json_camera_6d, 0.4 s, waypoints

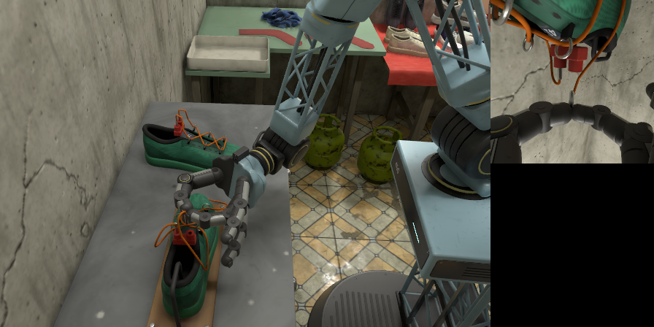R -101 89 687, -68 48 -56, 74 46 -49, 0, tips 0 -12 159, 30 102 172, 0 8 161, -30 103 173. Camera 701, 1 -76 -65
{"arm": {"position": [-0.101, 0.089, 0.687], "rotation": [-0.025, 0.748, 0.663, 0.736, 0.463, -0.495], "gripper": 0.000, "thumb": [0.000, -0.012, 0.159], "index": [0.030, 0.102, 0.172], "middle": [0.000, 0.008, 0.161], "ring": [-0.030, 0.103, 0.173]}}

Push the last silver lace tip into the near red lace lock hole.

{"arm": {"position": [-0.099, 0.099, 0.699], "rotation": [-0.010, 0.753, 0.658, 0.739, 0.449, -0.503], "gripper": 0.000, "thumb": [0.000, 0.009, 0.144], "index": [0.030, 0.100, 0.174], "middle": [0.000, -0.024, 0.135], "ring": [-0.030, 0.102, 0.173]}}
